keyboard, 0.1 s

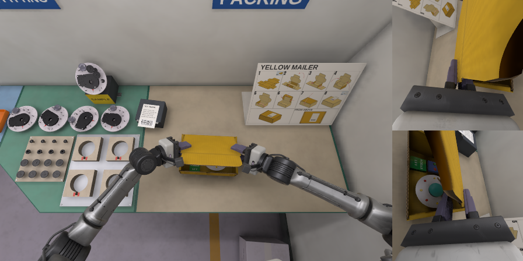R 150 687 181, -74 45 49, 4 -71 71, 25. L -39 681 198, 79 46 41, -5 71 -71, 7. Base. Head -11 69. Camera 834, 0 93 36, 100 0 0

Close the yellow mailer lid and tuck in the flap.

R> x1 L> x7
